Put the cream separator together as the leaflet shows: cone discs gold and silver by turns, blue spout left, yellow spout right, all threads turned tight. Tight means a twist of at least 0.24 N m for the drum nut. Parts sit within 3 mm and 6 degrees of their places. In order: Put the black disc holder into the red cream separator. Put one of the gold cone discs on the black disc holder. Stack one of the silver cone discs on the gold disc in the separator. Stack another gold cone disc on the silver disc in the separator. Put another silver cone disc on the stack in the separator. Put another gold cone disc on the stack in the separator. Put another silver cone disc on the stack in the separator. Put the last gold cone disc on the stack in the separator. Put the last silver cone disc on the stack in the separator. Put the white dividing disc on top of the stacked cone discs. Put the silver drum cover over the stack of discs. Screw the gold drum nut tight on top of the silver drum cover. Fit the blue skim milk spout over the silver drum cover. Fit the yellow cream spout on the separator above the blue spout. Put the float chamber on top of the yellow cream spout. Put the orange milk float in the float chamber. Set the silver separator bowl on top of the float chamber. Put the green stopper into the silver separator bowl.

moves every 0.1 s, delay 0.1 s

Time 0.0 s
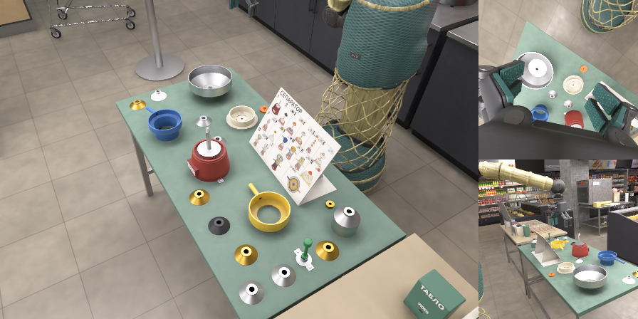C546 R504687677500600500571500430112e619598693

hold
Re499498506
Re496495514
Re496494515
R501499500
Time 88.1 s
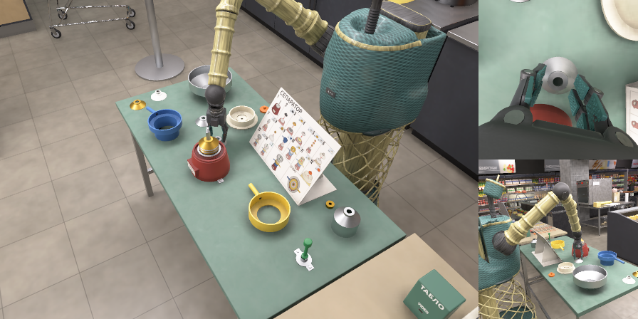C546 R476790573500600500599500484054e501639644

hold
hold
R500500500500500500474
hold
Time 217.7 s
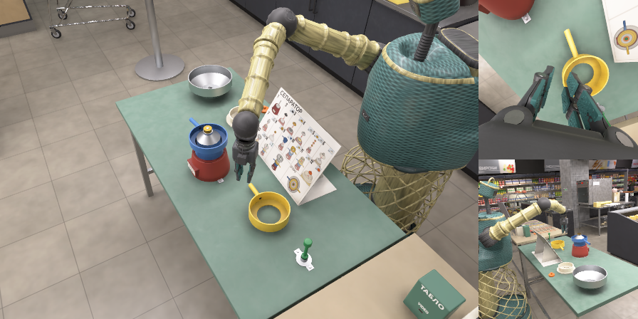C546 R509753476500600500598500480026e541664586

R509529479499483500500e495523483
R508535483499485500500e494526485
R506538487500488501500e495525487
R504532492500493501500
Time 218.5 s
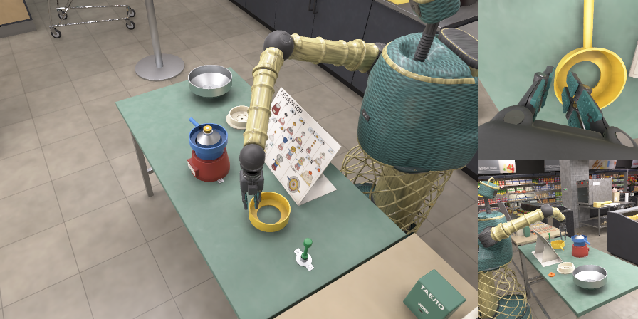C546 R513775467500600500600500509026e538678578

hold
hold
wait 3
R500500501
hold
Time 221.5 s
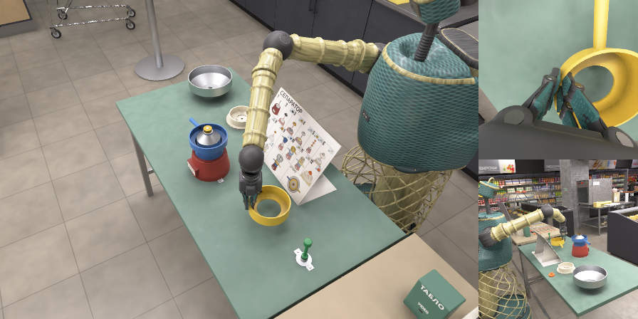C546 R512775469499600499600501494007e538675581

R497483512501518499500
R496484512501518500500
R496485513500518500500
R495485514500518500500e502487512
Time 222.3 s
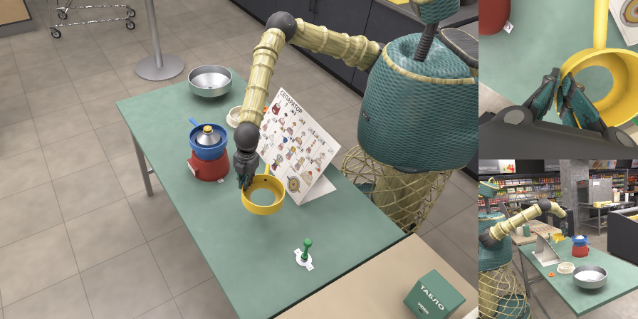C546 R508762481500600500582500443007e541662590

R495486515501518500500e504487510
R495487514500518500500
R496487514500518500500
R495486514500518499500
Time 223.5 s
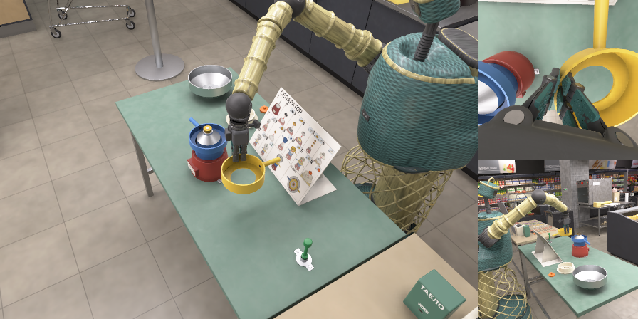C546 R501745499500600500513500401007e549643602

R496487515500518500500e508487508
R495486514500518500500e508487507
R495487514500518500500e508488507
R496486514500518499500e509488507
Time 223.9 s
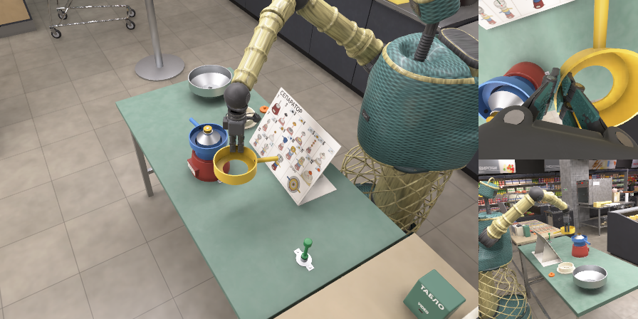C546 R499739506500600500486500401007e553638605

R496487514500518500500e509488506
R495486514500518500500e509488506
R496486514500518500500e509488506
R496487515500518500500e509489506
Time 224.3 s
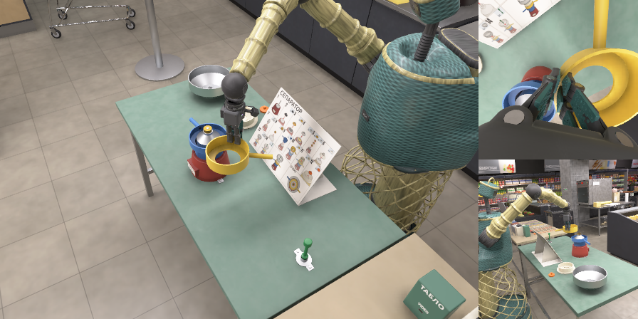C546 R497733512500600500459500409007e557633608

R495487514500518500500e509489505
R495486514500518500500e509489505
R495486514500518500500e510489505
R496487515500518500500e510489504
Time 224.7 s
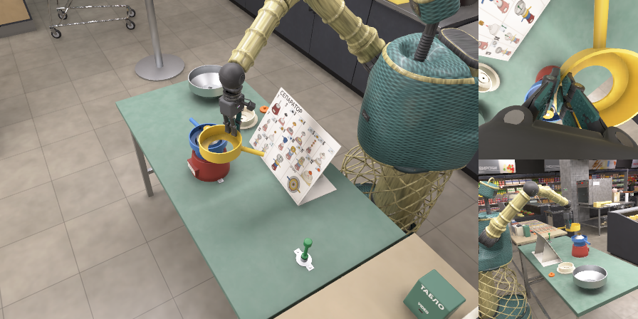C546 R495728518500600500436500423007e561628611

R495487515500518500500e510489504
R495487515500518500500e509490504
R495488515500518500500e509491504
R495489515500518500500e509490504
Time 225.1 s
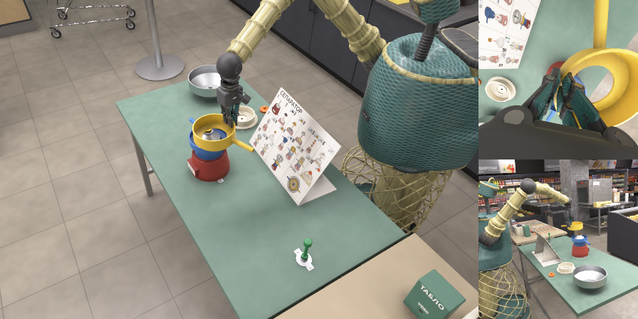C546 R493723525500600500417500444007e565623612

R495490517500518500500e509491504
R495493518500518500500e509492504
R494503520500518500500e506495504
R493512520500516500500e502498503
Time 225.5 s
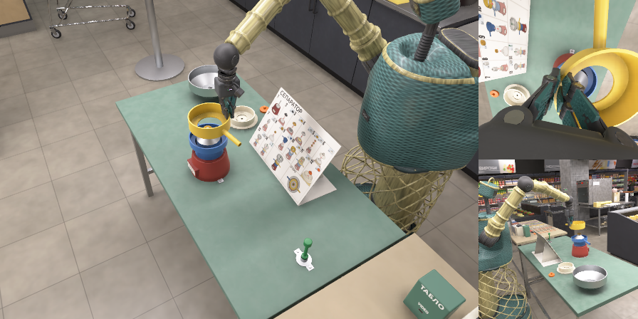C546 R490719532500600500405500468007e568620614

R495515513500510501500e499501501
R499513505501505501500e498502499
R501508500e498501498
R500505499e498501499
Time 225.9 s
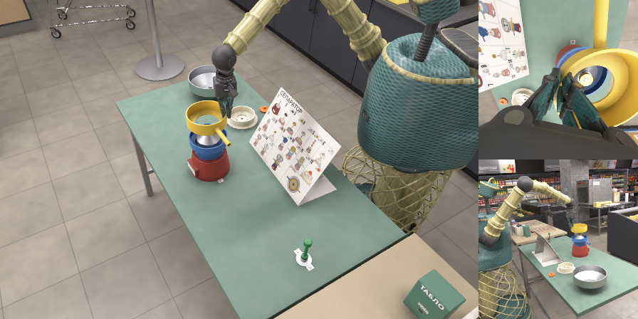C546 R489725537500600500402500482007e567621614

R500503500e499501500
R500503500e500501500
R500501500499500500500
R501501500
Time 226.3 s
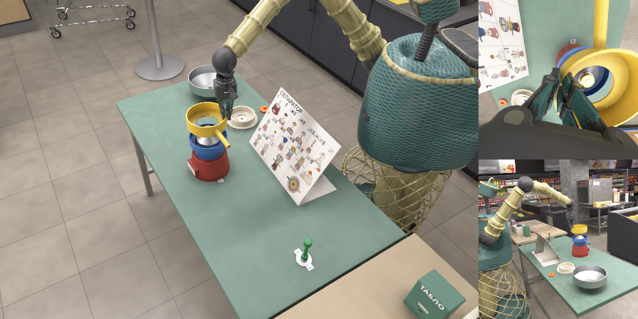C546 R489727537500600500402500481007e567622614

hold
hold
hold
R500500499
hold
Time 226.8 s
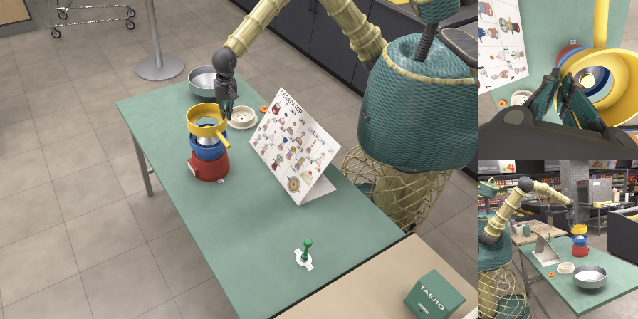C546 R489727537500600500402500481007e567622615

hold
hold
R501505499500502501500
R501511497501504501500
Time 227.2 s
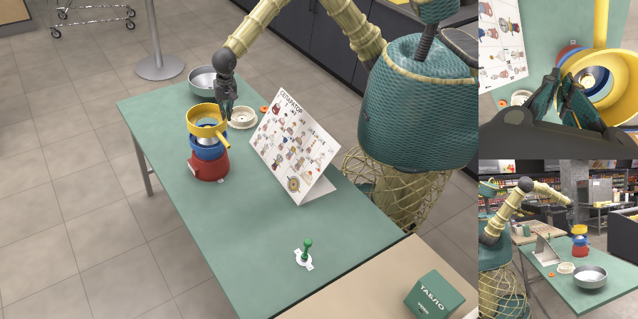C546 R489728537500600500402500483007e567622614

R501514497501503501500
R501514498500502501500
R501515499
R500515500
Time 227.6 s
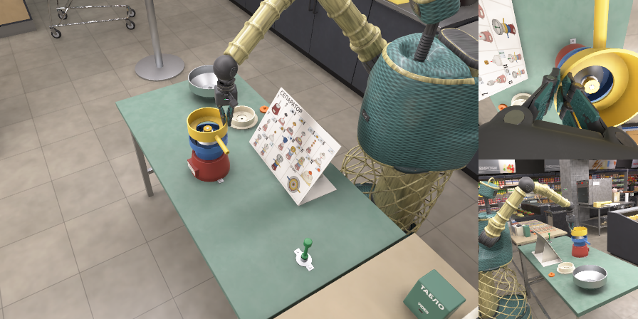C546 R489735536499600501401499486007e566623611

R500514500
R500512500
R501510500
R501509500e495504500
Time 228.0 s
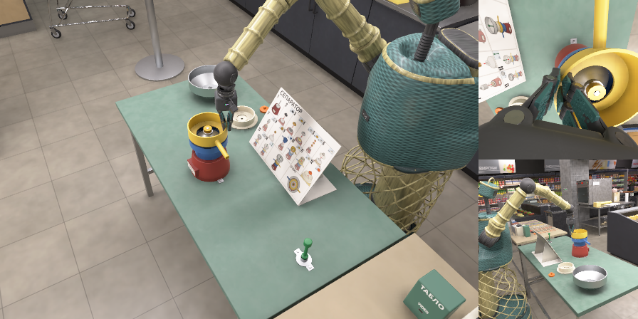C546 R489740536499600500401499486007e564624609

R500506499
R500503500
hold
hold
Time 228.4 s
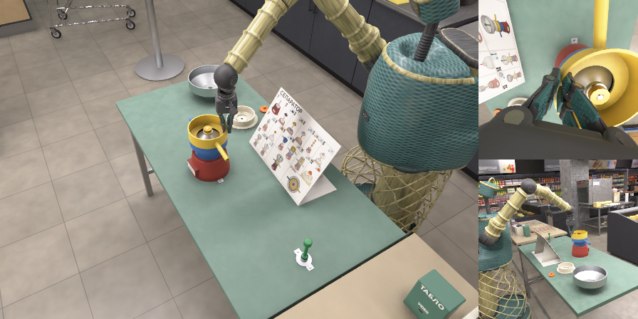C546 R489742536499600501401499486007e563625610

R500500499
hold
hold
R500500500
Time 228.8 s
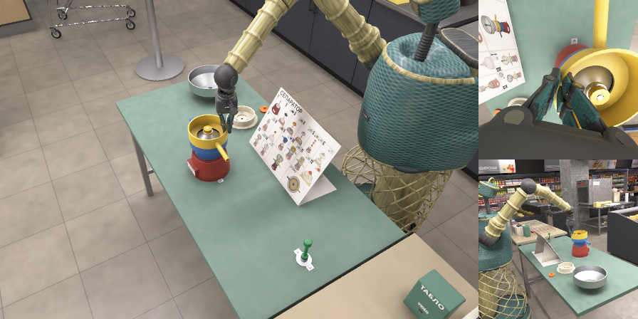C546 R489742536499600501401499486007e563625609

hold
hold
R500501500500500500511
hold
hold
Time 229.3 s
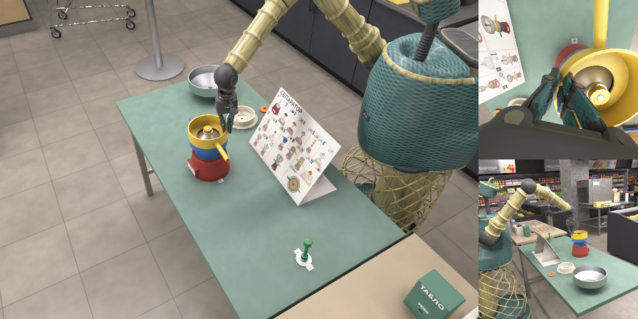C546 R489743536499600501401499486018e563625609

hold
R501494500
R500484500
R502474506
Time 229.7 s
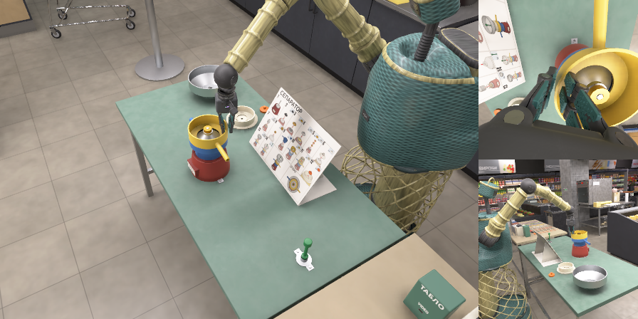C546 R489740536499600501401499486018e564624610

R507467516e514485520
R512475529e516484530
R516494541e515487534
R518511547500500499508e512491535
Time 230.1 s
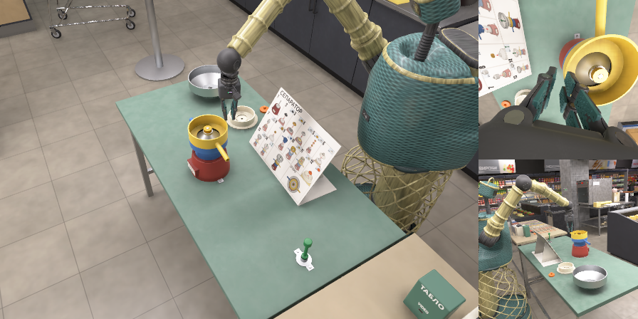C546 R493731548498600500401498486018e571618621

R517519546e509495533
R517523546e508497530
R518524545e508498529
R518524545e507499529
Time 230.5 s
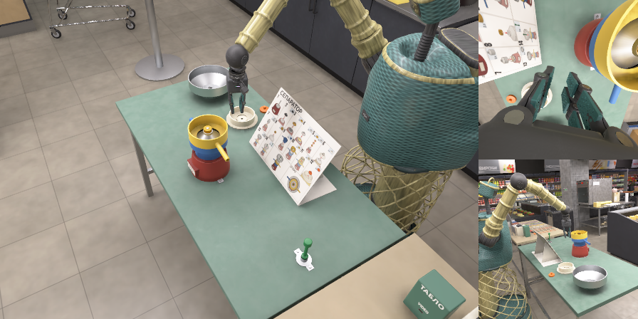C546 R501740568499600500401499486026e575616635

R518524544e507500528
R517524544e507501527
R517524545e507502527
R517524545e507502526
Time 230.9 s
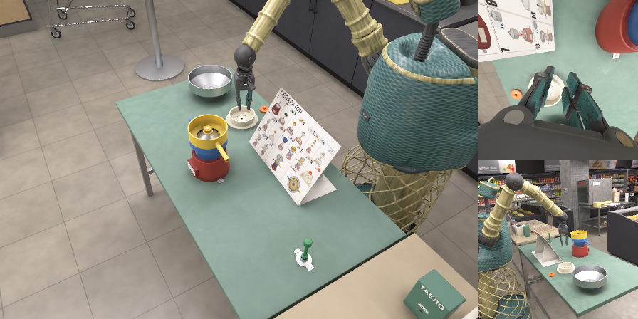C546 R508751587499600500401499486026e578616648

R518524545e507503525
R517525544e506504525
R517526543
R515530538500500499500
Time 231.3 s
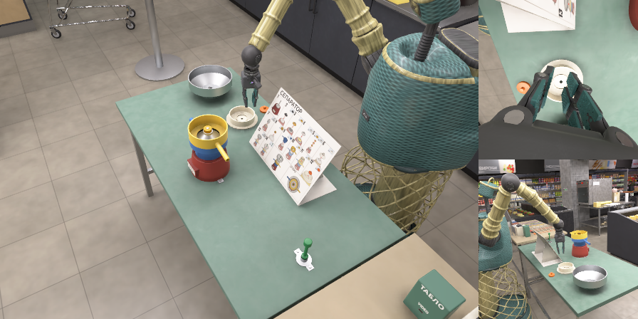C546 R515762607499600500401499486026e580618659

R513535531e492511510
R508534521e487511502
R504527510e486509496
R501516502e490506494
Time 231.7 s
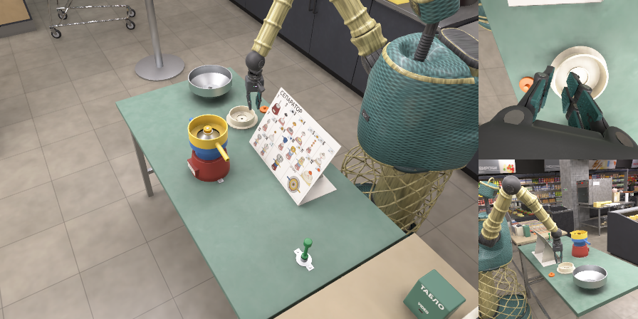C546 R518776617500600499401500486026e575623662

R501508500e494503495
Re498501497
R500500500
hold
hold
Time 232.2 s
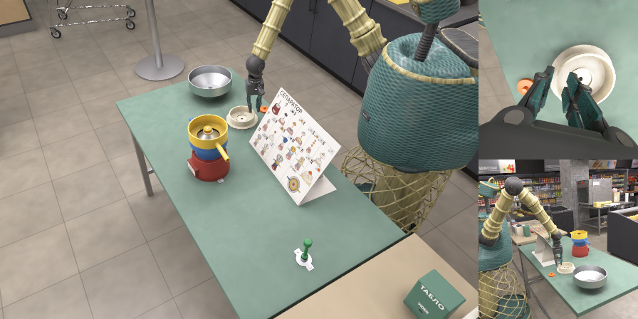C546 R519778617500600500401500486026e574623660

R501511499
R501522499e485509491
R501526500e483512490
R500521500e485510491
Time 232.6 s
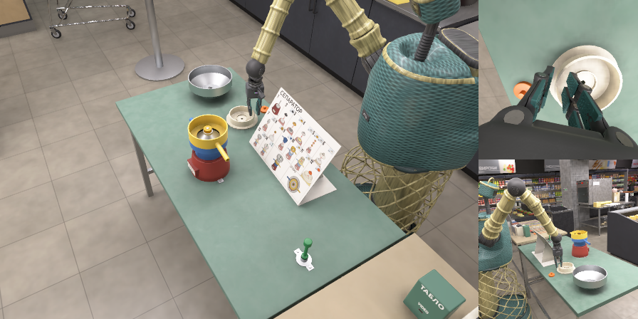C546 R519786617500600500401500486026e569627657

R501513500e490506494
R500506499e495503496
Re499501498
hold
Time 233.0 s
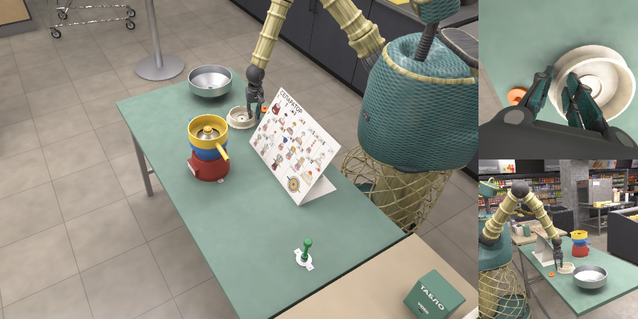C546 R519790617500600500401500486026e566629655

R500499500500500500474
hold
hold
hold
